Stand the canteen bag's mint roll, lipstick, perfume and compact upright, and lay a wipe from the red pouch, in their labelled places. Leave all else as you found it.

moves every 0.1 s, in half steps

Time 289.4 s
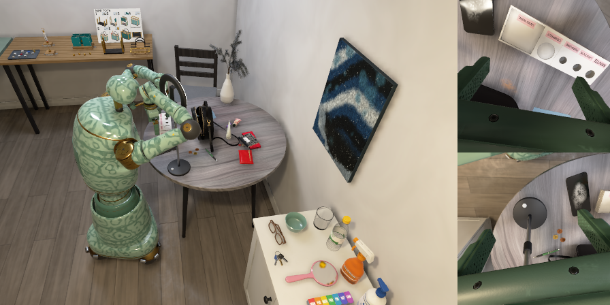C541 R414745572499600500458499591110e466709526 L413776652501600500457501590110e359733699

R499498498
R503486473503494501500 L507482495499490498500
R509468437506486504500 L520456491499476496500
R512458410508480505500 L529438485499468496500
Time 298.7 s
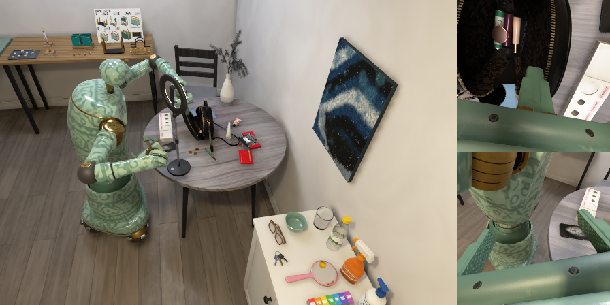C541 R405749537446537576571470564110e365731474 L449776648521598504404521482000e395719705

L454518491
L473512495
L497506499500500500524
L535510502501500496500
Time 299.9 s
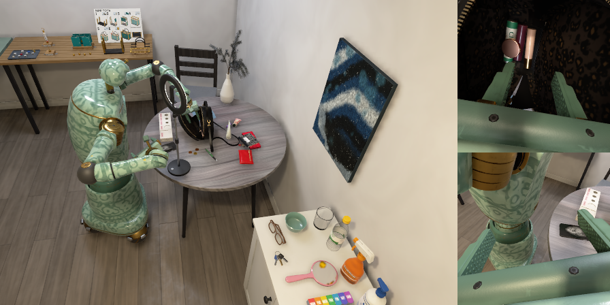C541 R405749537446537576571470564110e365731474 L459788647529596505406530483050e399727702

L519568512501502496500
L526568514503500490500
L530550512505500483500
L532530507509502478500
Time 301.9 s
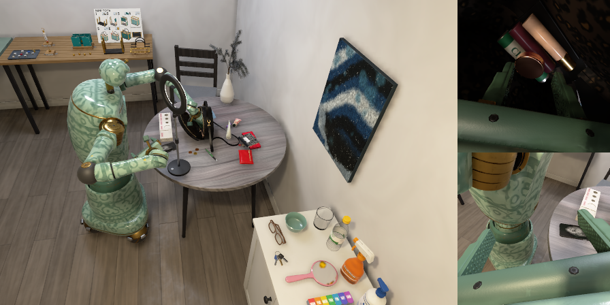C541 R405749538446537576571470564110e365731474 L476809655540591515430519569050e404734694

L507504489519526506500
L505514492513516506500
L503520497
L502514499501500502500
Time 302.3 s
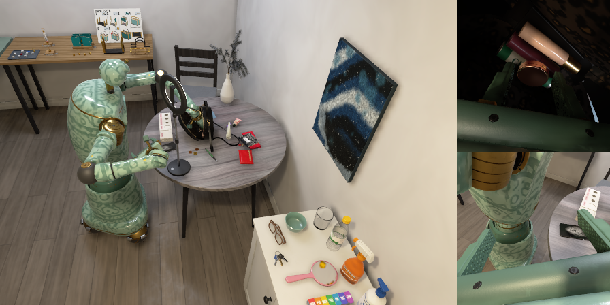C541 R405749537446537576571470564110e365731474 L477812653538591518437512577050e405735689

hold
L498498501
L499498503500500500496
hold
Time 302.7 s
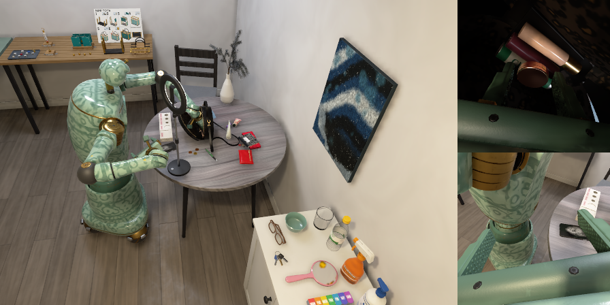C541 R405749537446537576571470564110e365731474 L477813654538591518437511577046e406735688

hold
L499498498500500500496
hold
L498500501500500500496
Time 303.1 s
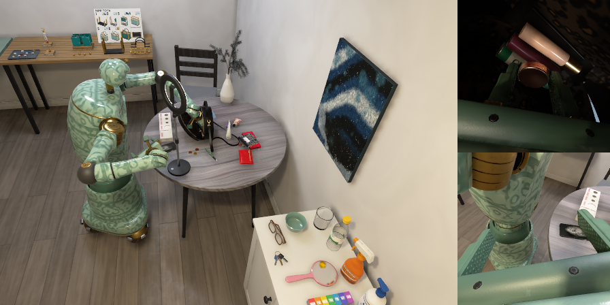C541 R405749537446537576571470564110e365731474 L477812653538591518437511577040e406735688

hold
L498500501500500500496
hold
hold
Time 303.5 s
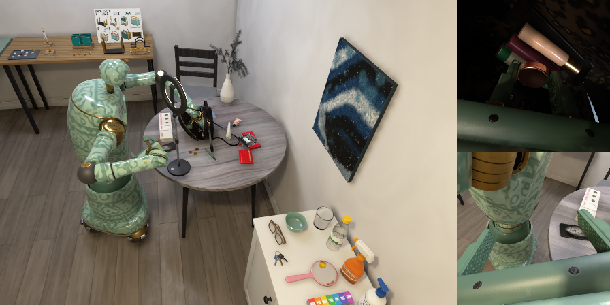C541 R405749537446537576571470564110e365731474 L477813653538591518437511577040e406735688

hold
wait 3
L498488501499500498500
L496478501498498494500
L495480508491488493500
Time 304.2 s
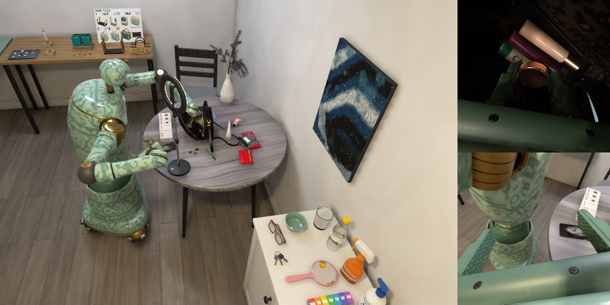C541 R405749537446537576571470564110e365731474 L477811654539590517437512577040e405734690

L494490513483476493500
L496496508480470492500
L494500496481470490500
L495502491483472487500
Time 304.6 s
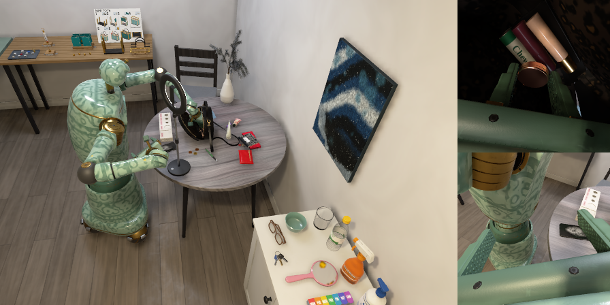C541 R405749538446537576571470564110e365731474 L476809655542590513424526560040e403734694

L495500493484472485500
L499498496484470486500
L501496497486468486500
L503496497488468485500
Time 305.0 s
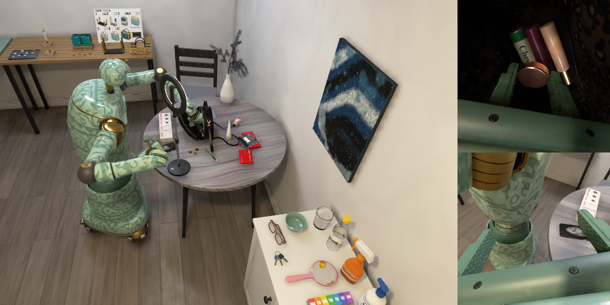C541 R405749538446537576571470564110e365731474 L476809654547587513417539540040e403736696

L505498496486470486500
L506498494486470484500
L503494490486470484500
L491484488483472487500
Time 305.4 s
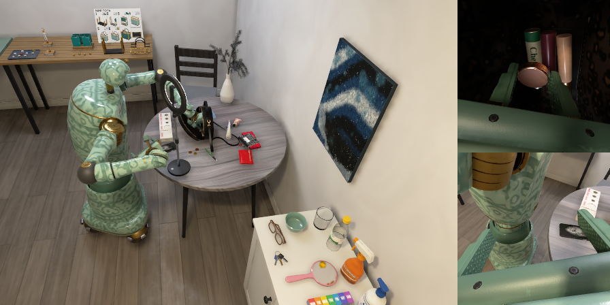C541 R405749538446537576571470564110e365731474 L477809653553583516415551515040e403738696

L477474489480474492500
L468474493479478506500
L460482495479482518500
L461488497482488526500
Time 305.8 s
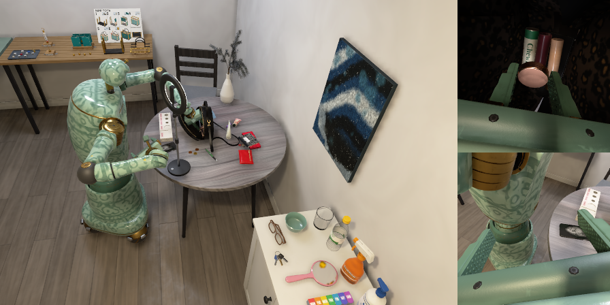C541 R405749537446537576571470564110e365731474 L470804651548587512414550489040e401736700

L463490497487492528500
L464476494490498525500
L464456490492500518500e495482508
L470436483496500512500
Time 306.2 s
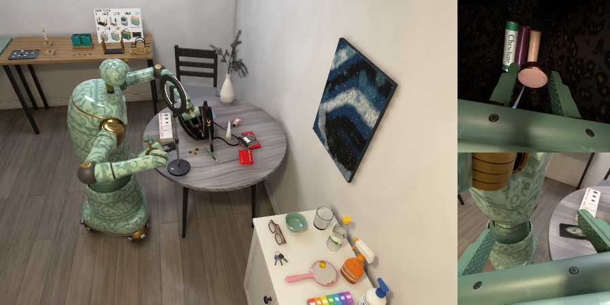C541 R405749537446537576571470564110e365731474 L463798649532595505407533483040e400733702

L480430480498500507500
L488452485501500504500
hold
L500498500
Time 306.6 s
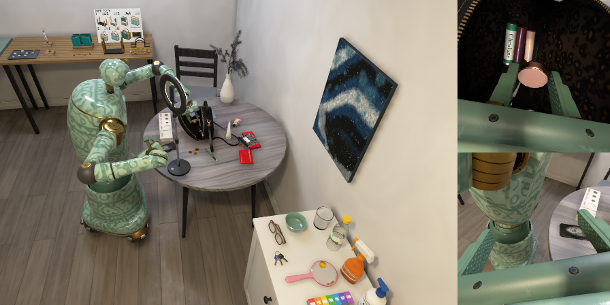C541 R405749537446537576571470564110e365731474 L459788646529596506406529483040e400727701

hold
L497492499
L487464500498500501500
L475434503
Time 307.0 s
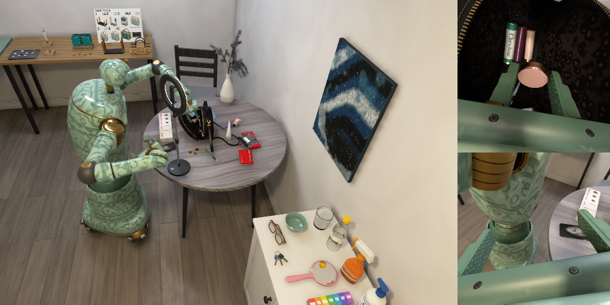C541 R405749537446537576571470564110e365731474 L459785646529596505406529483040e399725702

L467418503499500503500
L467416502499500504500
L468418501499498504500
L465426502499500504500
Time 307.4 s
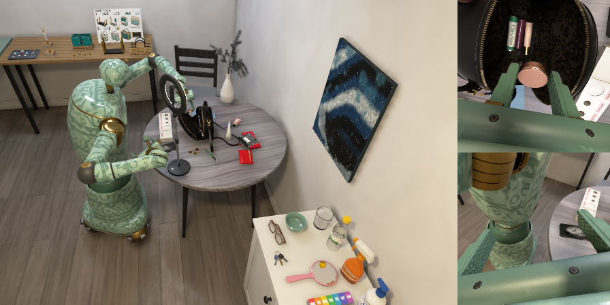C541 R405749537446537576571470564110e365731474 L452768647527596505405527482040e394714704

L439452514505502507500
L414482527511504507500
L405498532513504508500
L403504531512504510500
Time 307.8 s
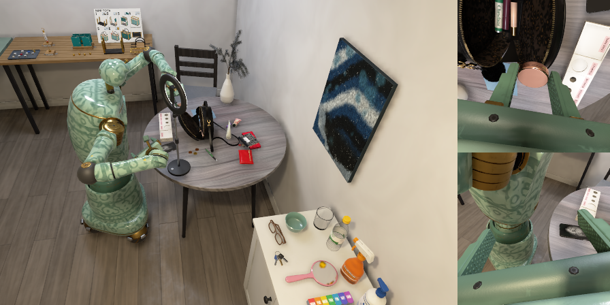C541 R405749537446537576571470564110e365731474 L438761651524597509404525486040e387707710

L407518530512504510500
L413536530512504510500
L430562523512504510500
L449582517512504510500
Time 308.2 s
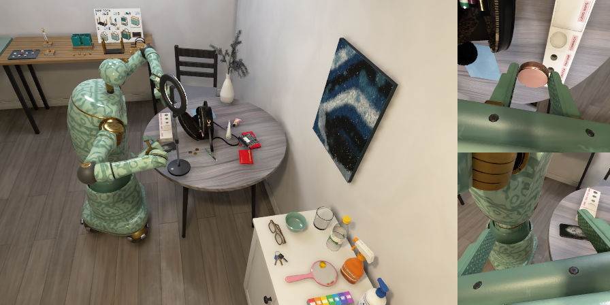C541 R405749538446537576571470564110e365731474 L417769658517597518402519492040e382708716

L472594510512504509500
L485598505512506509500
L492598503512506509500
L497596503512504509500
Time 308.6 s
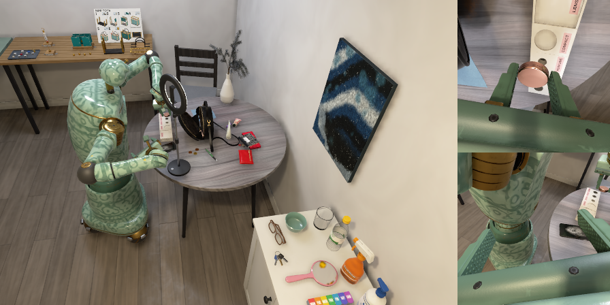C541 R405749538446537576571470564110e365731474 L413791660511596527401512497040e389717713

L497596503512504509500
L497590503509504507500
L498554501506504504500
L498516501
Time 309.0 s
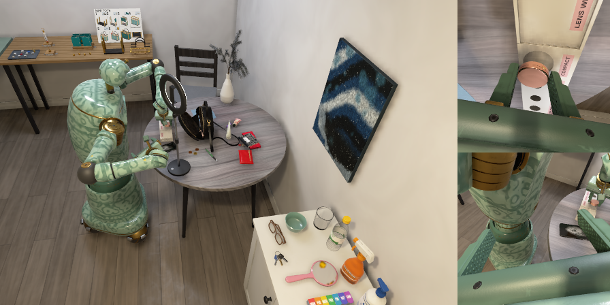C541 R405749537446537576571470564110e365731474 L413808660506594533400507500040e396727707

hold
L497498499
hold
L495502498501500502500
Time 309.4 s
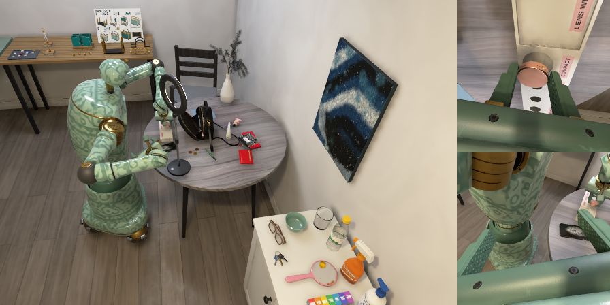C541 R405749537446537576571470564110e365731474 L413809660507594533400507501040e396727707

L492504496503500501500
L494508496
L497510497
L500512500
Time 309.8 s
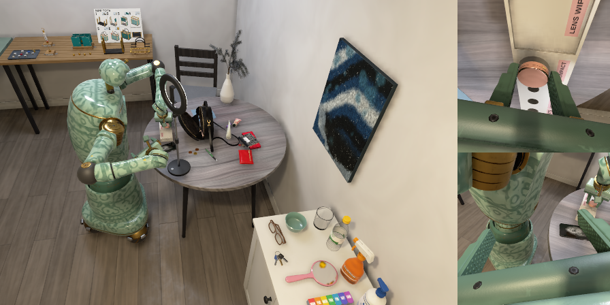C541 R405749537446537576571470564110e365731474 L412810660506594535400506501040e397728705

L501512502
hold
hold
hold
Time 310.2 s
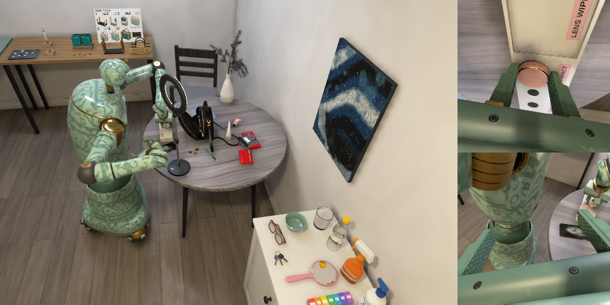C541 R405749537446537576571470564110e365731474 L412812660506594535400506501040e398729705

L498500501500500500510
hold
L497500499
hold
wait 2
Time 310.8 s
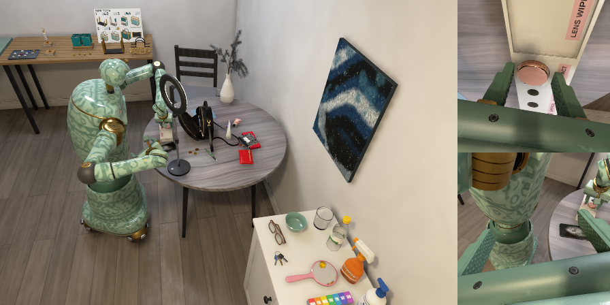C541 R405749538446537576571470564110e365731474 L412812660506594535400506501050e398729705

L500476500
L500434500
L498428501
L497462499e491482505
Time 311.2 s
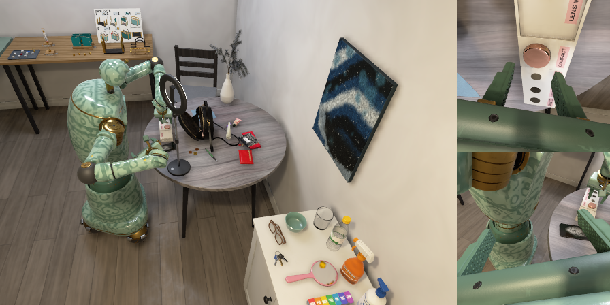C541 R405749537446537576571470564110e365731474 L412802660507594534400507501050e395722707

hold
L501500502
hold
L499474498497494497496
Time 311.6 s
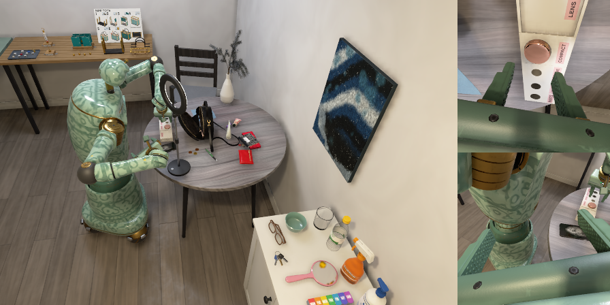C541 R405749537446537576571470564110e365731474 L412801660506594535400506501050e395722707

L501434497490486491500
L501406497486482486496
L501398497486480484500
L511398494484480485496
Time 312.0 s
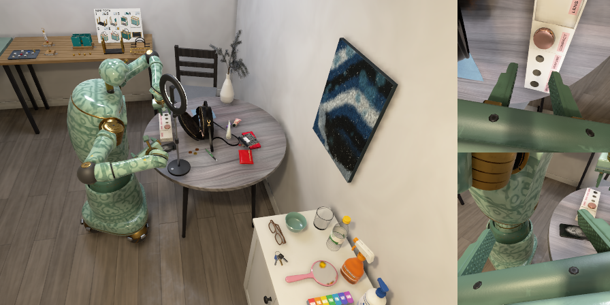C541 R405749538446537576571470564110e365731474 L412783659511596527402515488042e388713713

L527402492484480486500
L551418488484480486496
L575442483483480487500
L592468479483480489496
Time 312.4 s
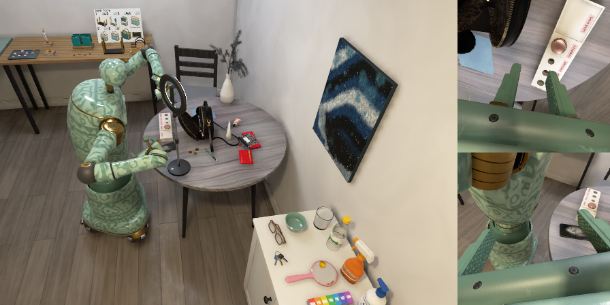C541 R405749537446537576571470564110e365731474 L420766657517597518406522473034e384708714

L601490478483480489500
L603504480483480487496
L603508480483480487500
L581506483481462488497
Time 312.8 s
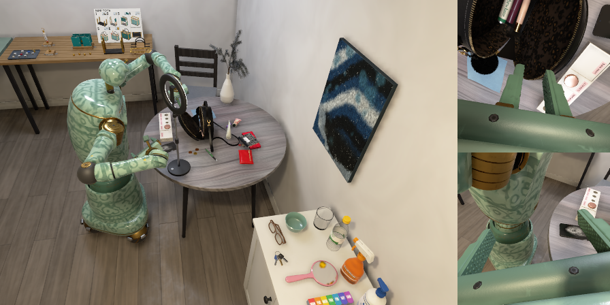C541 R405749538446537576571470564110e365731474 L445765651523597507415524454026e391713708

L539504490477428489500
L509502497476406492500
L500500500474400492500
L498500501474398492500
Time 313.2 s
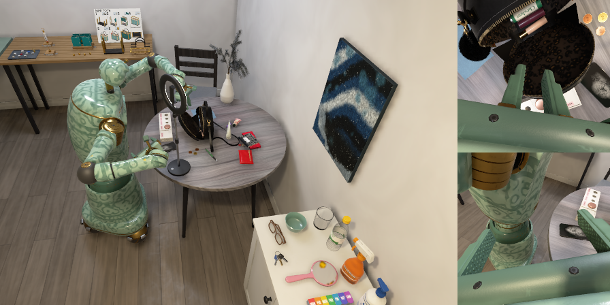C541 R405749538446537576571470564110e365731474 L450765650525597505453516414023e394717707

L498500501475398494500e508528504
L500500500475398494500
L500500500475398494500
L498500501475398494500
